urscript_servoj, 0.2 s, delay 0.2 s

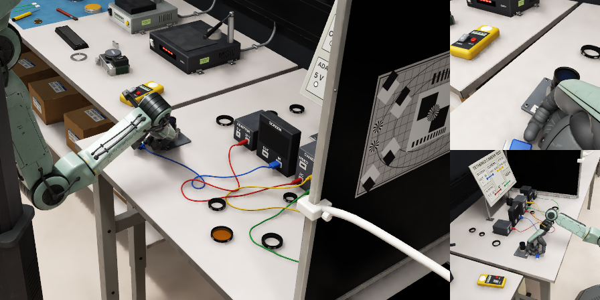R joints 42 6 109 30 -92 6, 515 -198 8, 8 52 -85, 86 -46 -21, 6, tips 23 39 128, 24 75 131, 8 53 89, -13 49 80. Torso joints 715. Base. Camera -1091 -648 1098, 83 10 -55, 15 -99 5
servoj([0.7387, 0.1117, 1.8945, 0.5156, -1.6077, 0.1083])
rq_move(243)
set_thumb([0.023, 0.039, 0.128])
set_index([0.024, 0.075, 0.131])
set_middle([0.008, 0.053, 0.089])
set_ring([-0.013, 0.049, 0.080])
set_torso([0.715])
set_base([0.000, 0.000, 0.0000])

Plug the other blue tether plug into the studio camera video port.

servoj([0.7502, 0.0662, 1.9200, 0.5358, -1.5451, 0.0676])
rq_move(234)
set_thumb([0.022, 0.036, 0.129])
set_index([0.023, 0.076, 0.131])
set_middle([0.008, 0.052, 0.089])
set_ring([-0.013, 0.048, 0.080])
set_base([0.000, 0.000, 0.0004])
